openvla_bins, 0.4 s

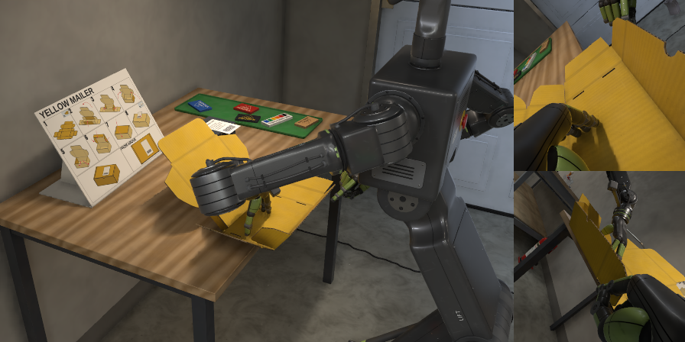R 261 84 1659, -53 77 35, -74 -22 -64, 0, tips 33 78 94, 29 106 124, 6 40 64, -10 38 58, -22 38 54. L 2 133 1505, 0 86 50, -44 45 -78, 96, tips 15 12 122, 21 -105 125, 4 -107 125, -13 -107 122, -28 -103 103. Base. Camera 1655, 1 -88 -48

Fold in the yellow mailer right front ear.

118 118 129 128 123 126 0 128 128 128 128 128 128 128 128 128 128 128 128 128 128 128 128 128 128 128 128 128 255 128 128 128 128 128 128 128 128 128 128 128 128 128 128 128 128 128 128
